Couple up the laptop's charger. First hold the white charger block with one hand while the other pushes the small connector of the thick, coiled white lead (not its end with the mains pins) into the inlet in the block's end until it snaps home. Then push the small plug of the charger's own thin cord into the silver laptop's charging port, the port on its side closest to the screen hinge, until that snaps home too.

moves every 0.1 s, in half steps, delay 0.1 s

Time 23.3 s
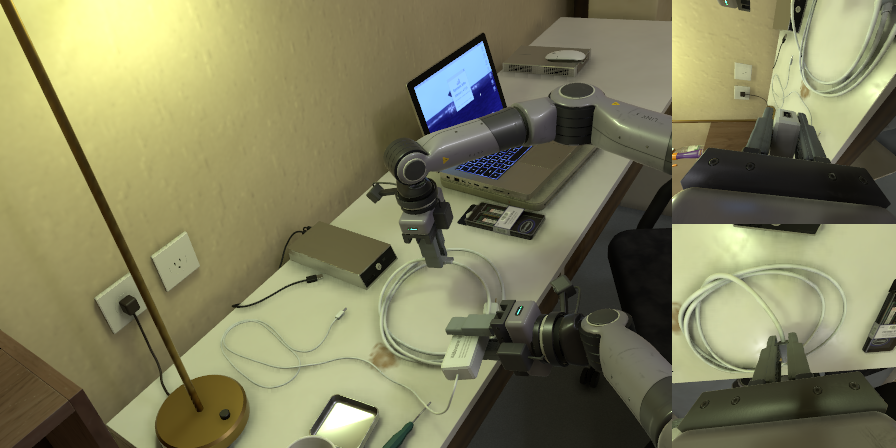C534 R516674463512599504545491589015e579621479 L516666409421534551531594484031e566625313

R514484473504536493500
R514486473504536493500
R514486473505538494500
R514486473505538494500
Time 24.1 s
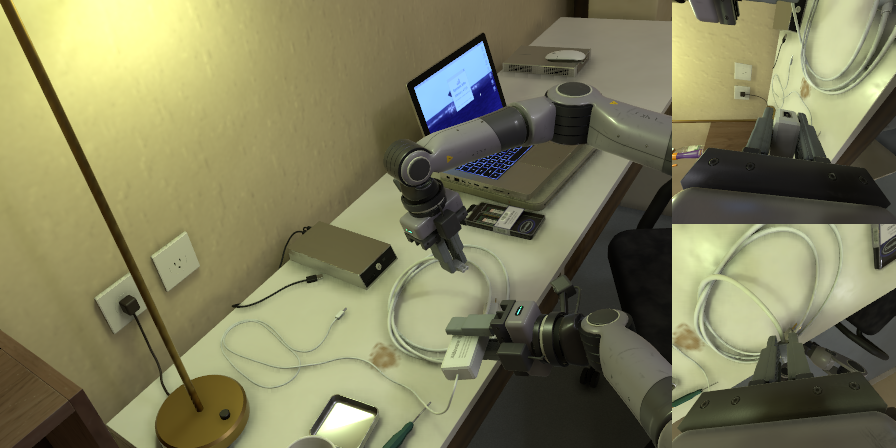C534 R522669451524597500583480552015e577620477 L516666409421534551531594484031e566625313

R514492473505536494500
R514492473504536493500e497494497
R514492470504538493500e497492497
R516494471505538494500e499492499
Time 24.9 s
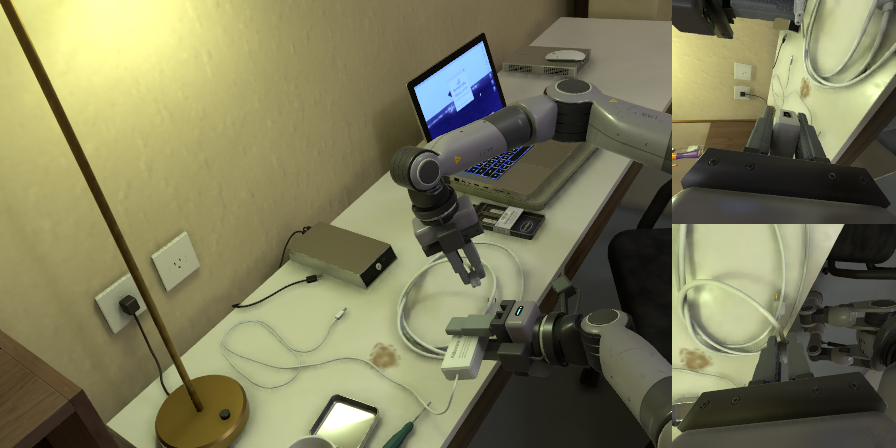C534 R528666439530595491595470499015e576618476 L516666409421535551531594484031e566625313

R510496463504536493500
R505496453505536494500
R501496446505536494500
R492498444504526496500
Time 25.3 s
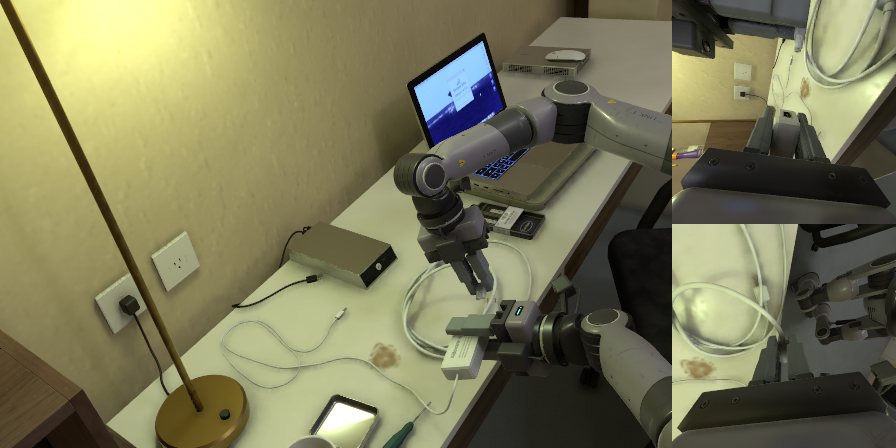C534 R530665430532594486590466473015e575618475 L516666409421534551531594484031e566625313

R485498445503516497500
R484498455501508499500
R489498468
hold
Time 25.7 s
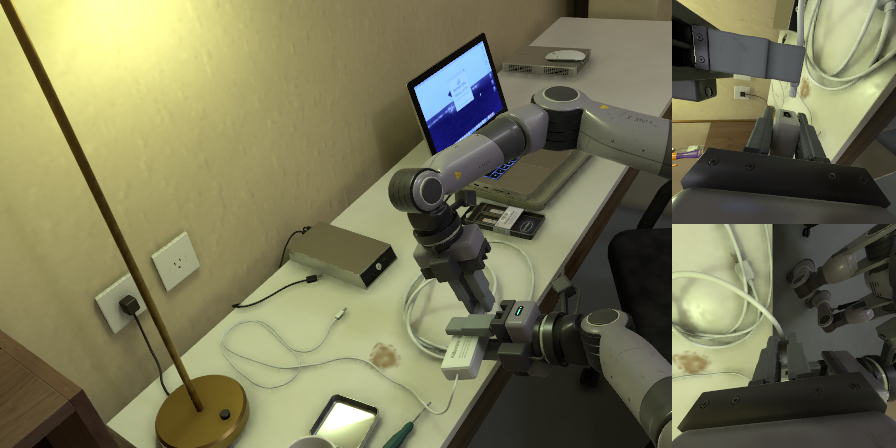C534 R527665420532593484586464463015e569617470 L516666409421534551531594484031e566625313

R498500496
hold
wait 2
R498498493497500500500
R498498487
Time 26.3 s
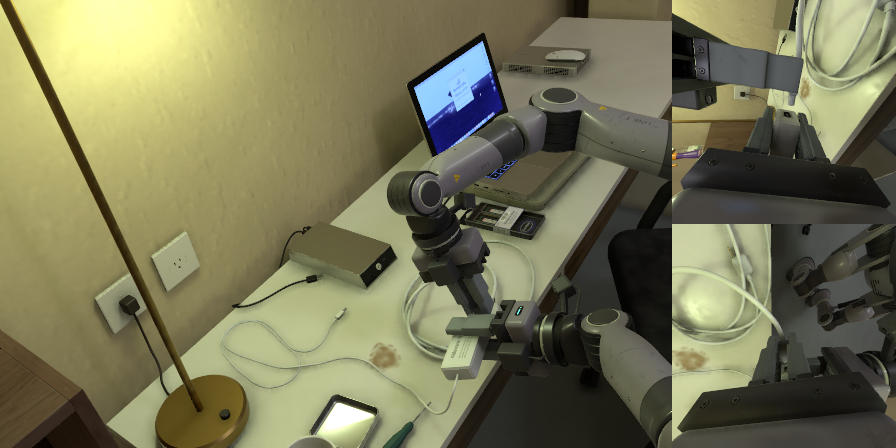C534 R527665418532593483586464463015e568617469 L516666409421534551531594484031e566625313

R497498486
R495498487
R495500487
R494500486
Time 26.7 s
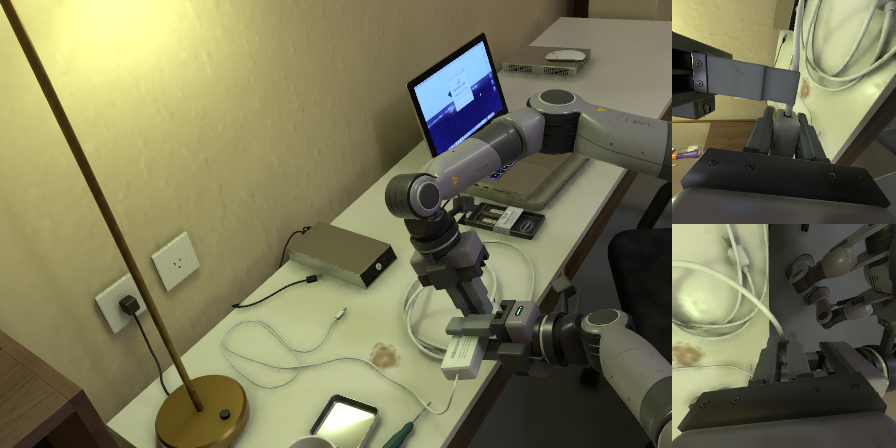C534 R526664415532593482586464463015e567617467 L516666409421534551531594484031e566625313

R491500483
R491498481500502500500
R492498476
R492498473497500500500
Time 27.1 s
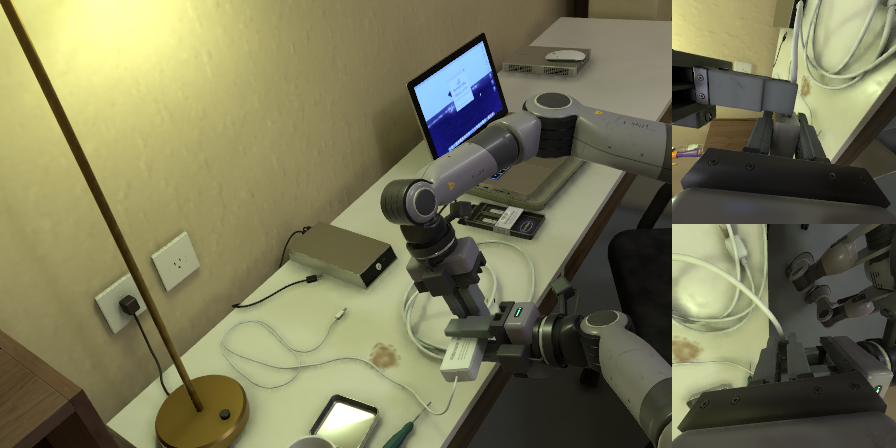C534 R524665412532593483585464462015e565617465 L515666408421535550531594484031e566625312

R493498475
R495498476
R496498478
hold
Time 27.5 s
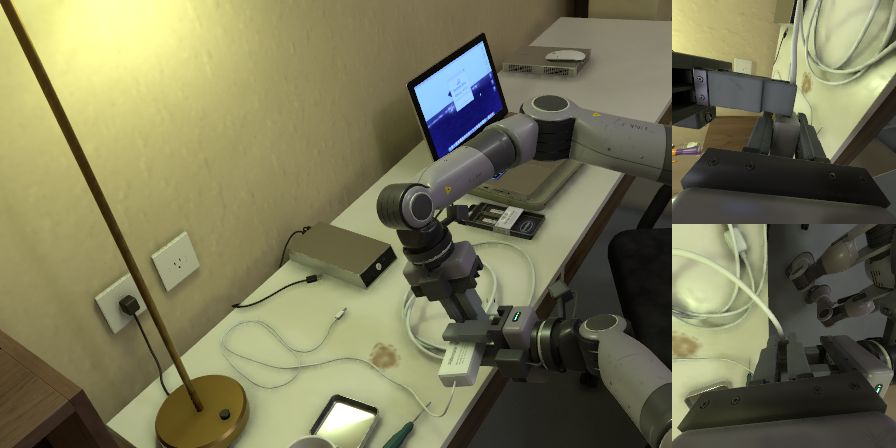C534 R523664411532593484585464463015e563617463 L514666406421534550531594484031e565625311

hold
hold
R504498493
R510498504
R512498514
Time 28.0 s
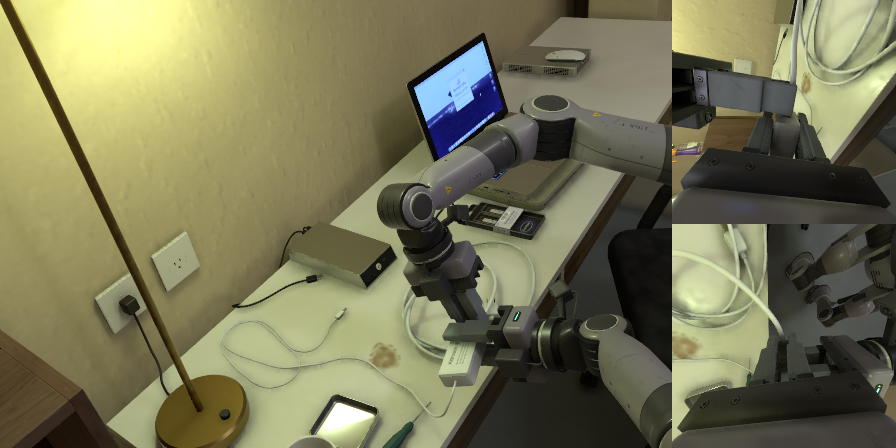C534 R524664411532593483585464463015e563617463 L515666407421535550531594484031e565625311

R512500517
R508500512
hold
hold
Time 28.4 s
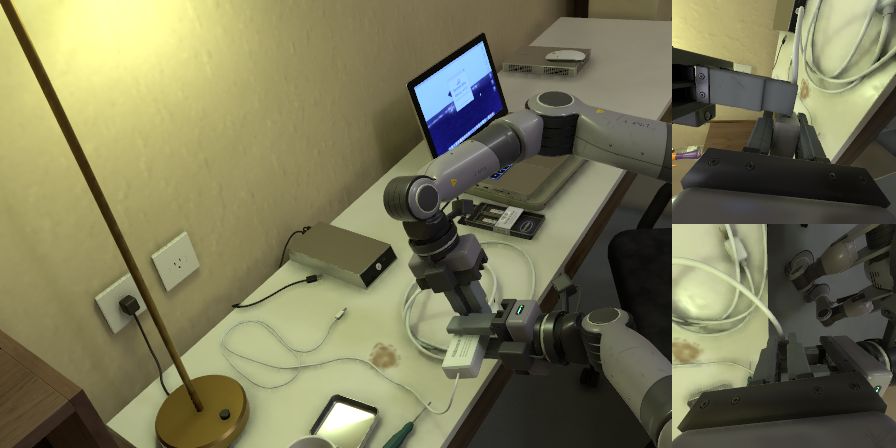C534 R525664414532593481586464463015e566617466 L517666409422535551531594484031e566625313

R503500503501500499515
hold
hold
hold
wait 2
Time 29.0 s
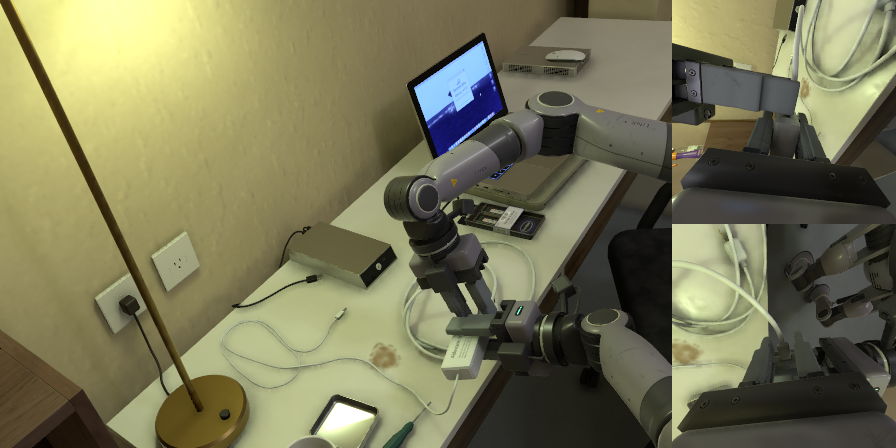C534 R526664414532593481585463463030e566617467 L516666409421535551531594484031e566625313

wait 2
R494484503500500500527
R489468506
R483452506
R479446505e492464482
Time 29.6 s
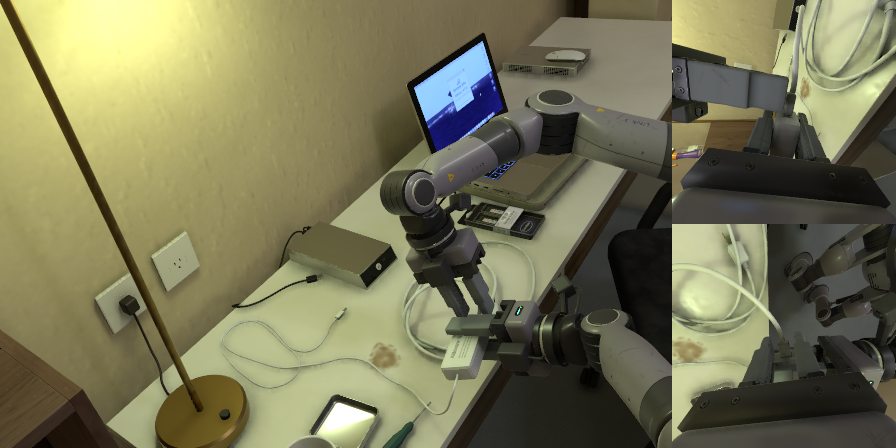C534 R524661415532593482585463463030e566616466 L516666409421534551531594484031e566625313

R473452486e485452467
R467464462501500501500e473458450
R465480441e468472440
R469494430501500501500
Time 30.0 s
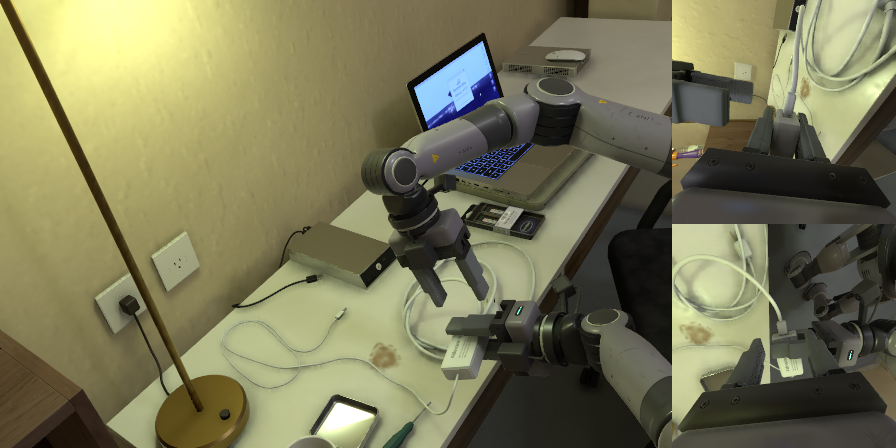C534 R519652412532593482585463463057e562608459 L516666409421534551531594484031e566625313

R472506430
R476512434501500501500
R490526452
R505538472
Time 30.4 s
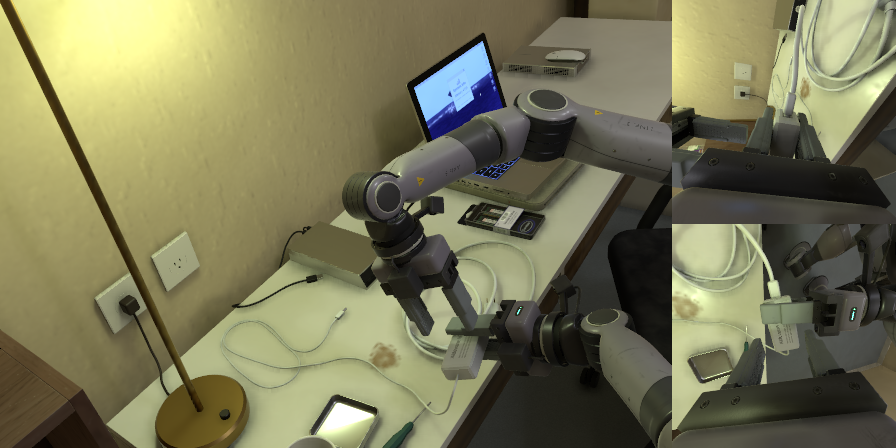C534 R513652397532593483585464463057e556607446 L516666409421535551531594484031e566625313

R514546488500500500500
R515544492
R513536495
R510526495
